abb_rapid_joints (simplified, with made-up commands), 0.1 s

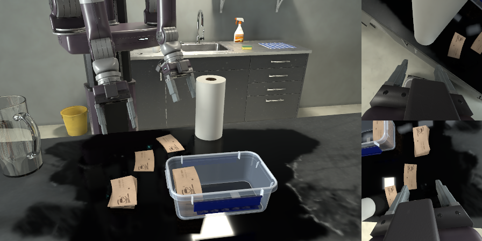R joints -2 35 43 82 17 -12 0, 554 -188 89, 51 -4 -86, -25 -96 -10, 71. L joints -21 33 35 111 27 -29 0, 443 94 93, 50 4 -86, 9 -100 1, 71. Torso joints 879. Camera 1259 -400 445, -78 46 -42, 50 86 0
T_ROB_R: MoveAbsJ [-1.7,35.1,42.6,82.4,16.8,-11.5,0.5], v10, fine, tool0;
T_ROB_R: g_MoveTo 71.0;
T_ROB_L: MoveAbsJ [-20.9,33.0,34.6,110.8,26.6,-28.8,-0.5], v10, fine, tool0;
T_ROB_L: g_MoveTo 71.0;
Set_torso [878.8];

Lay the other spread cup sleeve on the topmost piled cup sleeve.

T_ROB_R: MoveAbsJ [-7.9,46.0,36.8,79.9,37.3,-23.4,-12.1], v500, fine, tool0;
T_ROB_L: MoveAbsJ [-12.5,29.6,35.7,114.0,20.3,-25.9,0.0], v400, fine, tool0;
